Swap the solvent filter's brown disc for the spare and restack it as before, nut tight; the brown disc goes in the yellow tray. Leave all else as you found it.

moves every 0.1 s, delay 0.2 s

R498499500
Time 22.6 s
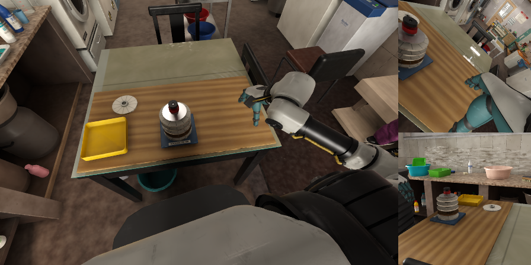C558 R547621350500600500469500595096t515488623i521606624m504606625r487607622l472604602e612589271

hold
Ri501500500r500489501l500498501
R497499501i502500500m501500500r500458494l502476507
Rm502500500r502436467l506446496
Rm502500500r503448447l507438468
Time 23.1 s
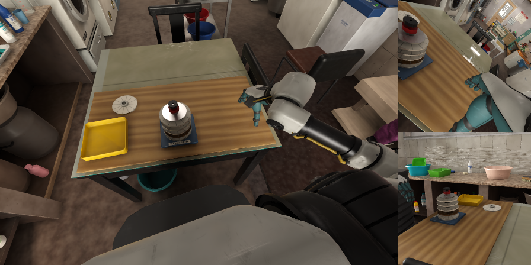C558 R547621350500600500469500595096t515488623i521606624m504606625r487605622l472604603e613586272

Ri501500500r502475456l504461454
Rl502488462
hold
Rt500501500i500499500m500499500r500501495l501501494
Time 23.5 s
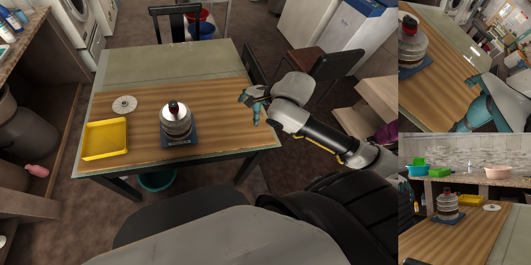C558 R547621350500600500469500595096t515488623i523605624m506606625r490539572l478538570e612588272

R501498506500503500500t500512501i500485501m500488500l500500498
R506495515500508500500i500485501
R511491526500513500500t500513501i500488500m500488500
R515487533500517499500t500506500m500495500
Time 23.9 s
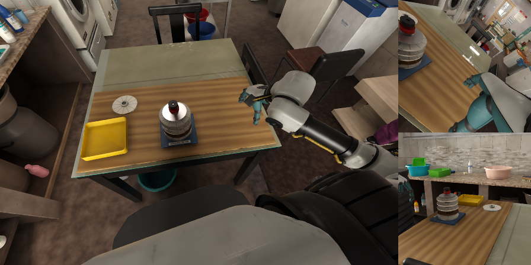C558 R548621351500600500472500596089t515494624i524596626m506600625r490540567l479539560e612589272

R518485537500519499500t500504500m500495500
R519483537500519499500t500505500i500498500m500498500r500500499
R519482536500519499500t500501500i500500501m500498500
R518481534500519499500i500501500
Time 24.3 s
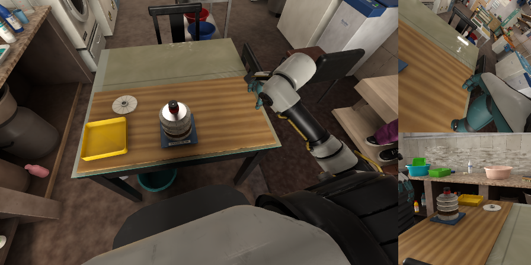C558 R555616365499600500495500600072t515503624i523589625m506591625r490540566l478539560e598604279

R517481533500519499500t500499500i500501500
R517480532501520499500
R517479531501520499500
R518477532501520499500
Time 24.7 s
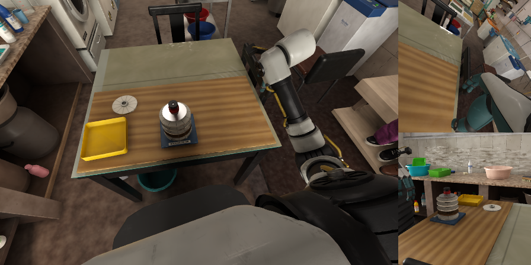C558 R562609378499600499520501598070t515504624i524589625m506590625r490540566l478539560e582608292

R516478528500518499500
R513481523500515499500
R508486514501510499500
R504492505501505499500
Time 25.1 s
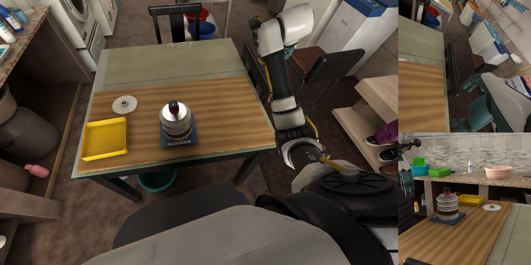C558 R569601390499600499545501589070t515504624i524589625m506590625r490540566l478539560e569604306

hold
hold
hold
hold
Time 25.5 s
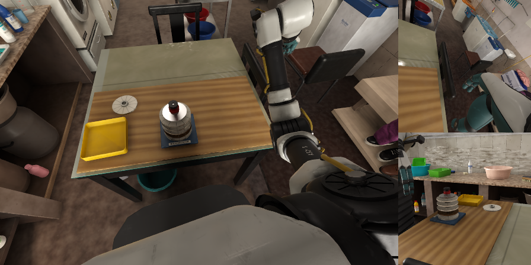C558 R571599393500600500551500586070t515504624i524589625m506590625r490540566l478539560e565602311

hold
R499497499
hold
hold
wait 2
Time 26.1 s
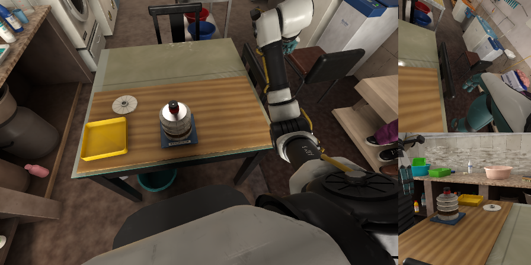C558 R571599393500600500551500586070t515504624i524589625m506590625r490540566l478539560e565602311

B500505499
B501513498
B502523496
B503532494
B504540492
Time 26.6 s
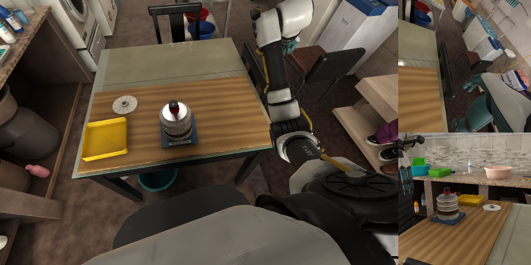C558 R570599393500600500551501586070t515504624i524589625m506590625r490540566l478539560e563602310

B504548491
R500498499 B505555490
B505560489
B506566488
